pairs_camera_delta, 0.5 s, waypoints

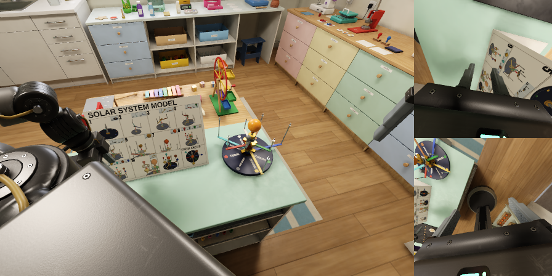R 327 17 268, 0 67 74, 81 44 -39, 110. L -338 97 641, 19 63 76, -24 -72 65, 37. Base. Head 36 48. Camera 682, 0 -67 -74

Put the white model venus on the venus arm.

R: position x=+1 y=+0 z=+0 | L: position x=-183 y=+81 z=-36 rotation rx=+0.6 ry=+7.4 rz=+3.5 | base forward=+0 left=+0 turn_left=+0.0
